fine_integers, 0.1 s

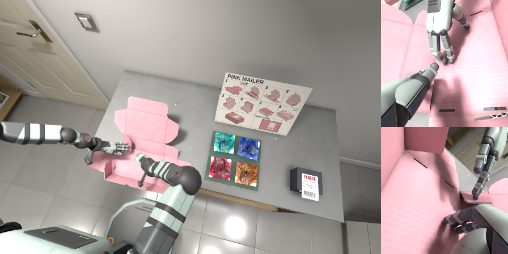R 431 -20 812, 0 2 -100, 47 88 2, 81, tips 13 -10 103, 18 87 105, 2 94 104, -10 91 102. L 427 143 859, -28 12 -95, -61 75 28, 26, tips 47 -87 62, 23 -121 81, 4 -129 85, -15 -122 82. Base. Camera 290 -317 1819, 38 10 -92, 25 -97 0
43108,-2036,81224,-7560,-30463,-271,8060,1275,-957,10324,1765,8734,10484,243,9356,10385,-1004,9056,10175,42704,14255,85912,9957,-27252,-3166,2550,4689,-8709,6227,2296,-12092,8082,448,-12948,8518,-1501,-12174,8194,0,0,0

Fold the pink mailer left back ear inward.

42801,-2268,80569,-7510,-30395,60,8060,1293,-977,10321,1781,8816,10424,369,8904,10550,-1010,9052,10180,40542,16459,88832,8710,-28057,-2674,2598,4727,-8782,6264,2304,-12105,8066,348,-13048,8418,-1527,-12144,8210,0,5,0
